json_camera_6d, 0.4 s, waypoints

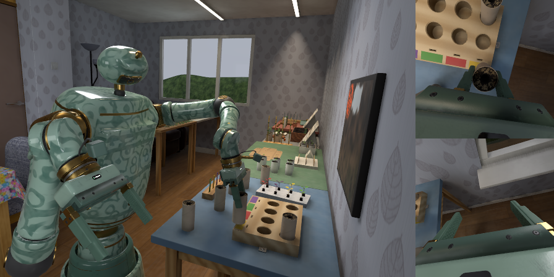R -145 165 453, 63 77 -11, -37 18 -91, 110. L 110 207 855, 23 97 8, -39 17 -91, 44. Base. Camera 502, 5 -98 -20
{"right": {"position": [-0.145, 0.165, 0.453], "rotation": [0.685, -0.610, -0.398, -0.372, 0.177, -0.911], "gripper": 0.110}, "left": {"position": [0.110, 0.207, 0.855], "rotation": [0.892, -0.179, -0.414, -0.386, 0.171, -0.906], "gripper": 0.044}, "base": [0.000, 0.000, 0.000]}

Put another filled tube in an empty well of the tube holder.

{"right": {"position": [-0.145, 0.164, 0.453], "rotation": [0.685, -0.610, -0.398, -0.372, 0.177, -0.911], "gripper": 0.110}, "left": {"position": [0.185, 0.214, 0.840], "rotation": [0.891, -0.183, -0.415, -0.386, 0.172, -0.906], "gripper": 0.041}, "base": [0.000, 0.000, 0.000]}
